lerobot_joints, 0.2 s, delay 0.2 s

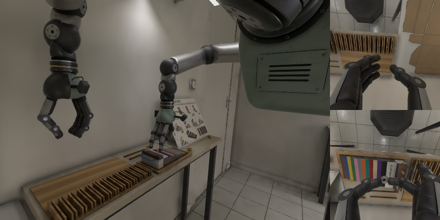R joints 96 17 -111 105 -70 0 77, 459 -44 930, 0 0 -100, -17 98 0, 11, tips 0 -16 129, 23 78 145, 0 13 130, -23 78 145. L joints 123 55 -128 112 -74 14 53, 485 335 1041, -1 0 -100, -1 100 0, 21, tips 0 20 144, 23 -19 147, 0 -19 147, -23 -18 146. Torso joints 799. Base. Camera 28 496 1166, 63 -77 -14, -77 -64 5
{"right_j1.pos": 95.8, "right_j2.pos": 16.7, "right_j3.pos": -110.7, "right_j4.pos": 105.1, "right_j5.pos": -70.3, "right_j6.pos": 0.4, "right_j7.pos": 77.5, "right_grip.pos": 9, "right_thumb_x.pos": 0.0, "right_thumb_y.pos": -16.1, "right_thumb_z.pos": 129.0, "right_index_x.pos": 23.0, "right_index_y.pos": 77.9, "right_index_z.pos": 145.1, "right_middle_x.pos": 0.0, "right_middle_y.pos": 13.1, "right_middle_z.pos": 130.5, "right_ring_x.pos": -23.0, "right_ring_y.pos": 77.8, "right_ring_z.pos": 144.8, "left_j1.pos": 123.2, "left_j2.pos": 55.1, "left_j3.pos": -127.8, "left_j4.pos": 111.7, "left_j5.pos": -74.3, "left_j6.pos": 13.7, "left_j7.pos": 52.9, "left_grip.pos": 17, "left_thumb_x.pos": 0.0, "left_thumb_y.pos": 20.2, "left_thumb_z.pos": 144.4, "left_index_x.pos": 23.0, "left_index_y.pos": -19.2, "left_index_z.pos": 146.6, "left_middle_x.pos": 0.0, "left_middle_y.pos": -19.0, "left_middle_z.pos": 146.6, "left_ring_x.pos": -23.0, "left_ring_y.pos": -18.5, "left_ring_z.pos": 146.2, "t1.pos": 799.2, "forward.pos": 0.0, "left.pos": 0.0, "turn_left.pos": 0.0}

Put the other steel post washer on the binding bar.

{"right_j1.pos": 95.5, "right_j2.pos": 8.9, "right_j3.pos": -111.7, "right_j4.pos": 100.1, "right_j5.pos": -68.3, "right_j6.pos": 1.6, "right_j7.pos": 80.4, "right_grip.pos": 0, "right_thumb_x.pos": 0.0, "right_thumb_y.pos": -9.1, "right_thumb_z.pos": 124.9, "right_index_x.pos": 23.0, "right_index_y.pos": 77.2, "right_index_z.pos": 145.5, "right_middle_x.pos": 0.0, "right_middle_y.pos": 3.2, "right_middle_z.pos": 125.3, "right_ring_x.pos": -23.0, "right_ring_y.pos": 77.7, "right_ring_z.pos": 144.9, "left_j1.pos": 122.5, "left_j2.pos": 55.1, "left_j3.pos": -128.0, "left_j4.pos": 111.6, "left_j5.pos": -73.8, "left_j6.pos": 13.1, "left_j7.pos": 53.1, "left_grip.pos": 17, "left_thumb_x.pos": 0.0, "left_thumb_y.pos": 20.3, "left_thumb_z.pos": 144.3, "left_index_x.pos": 23.0, "left_index_y.pos": -19.3, "left_index_z.pos": 146.5, "left_middle_x.pos": 0.0, "left_middle_y.pos": -19.0, "left_middle_z.pos": 146.6, "left_ring_x.pos": -23.0, "left_ring_y.pos": -18.1, "left_ring_z.pos": 146.1, "t1.pos": 804.4, "forward.pos": 0.0, "left.pos": 0.0, "turn_left.pos": 0.0}
